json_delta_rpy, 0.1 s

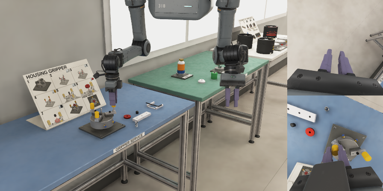R 337 -247 135, -1 0 -100, 98 17 -1, 20. L 427 331 237, 42 9 -90, 22 -98 0, 22. Base. Camera 1638 402 727, -87 -33 -36, -35 94 -1

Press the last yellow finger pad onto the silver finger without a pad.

{"right": {"position": {"x": -0.3, "y": 0.1, "z": -2.6}, "grip": 0.00}}
